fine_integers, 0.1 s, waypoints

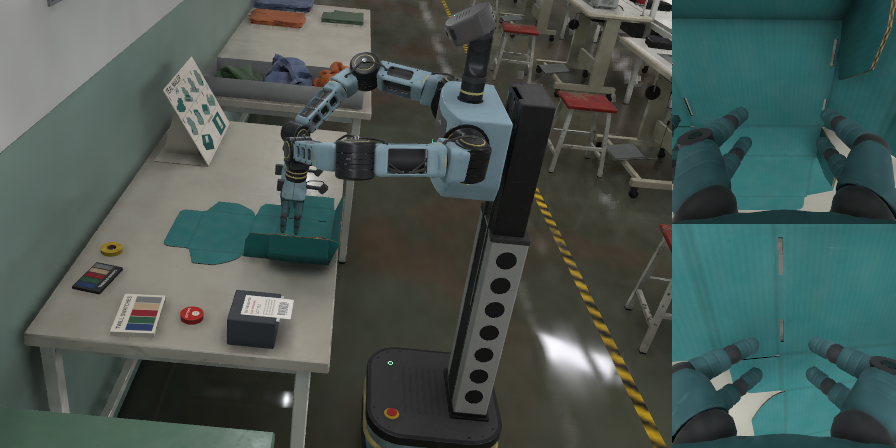R 518 -120 829, 0 15 -99, 0 99 15, 45, tips 19 -31 118, 19 31 118, -19 31 119, -19 -31 119. L 498 52 867, 3 0 -100, 0 100 0, 75, tips 19 46 131, 19 -45 131, -19 -46 131, -19 46 131. Base. Camera 362 1748 1807, 1 -88 -48, -99 -5 8
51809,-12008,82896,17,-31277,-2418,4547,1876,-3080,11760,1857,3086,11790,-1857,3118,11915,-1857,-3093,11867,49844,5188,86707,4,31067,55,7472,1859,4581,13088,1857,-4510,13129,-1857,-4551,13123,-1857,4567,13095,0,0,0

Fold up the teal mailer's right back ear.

56148,-15719,81821,-90,-30660,-6820,3656,1857,-2818,11253,1857,2766,11307,-1857,2871,11387,-1857,-2773,11364,49805,3743,80767,32,31438,-95,7481,1859,4586,13083,1857,-4548,13127,-1857,-4588,13120,-1857,4604,13093,-35,22,-1
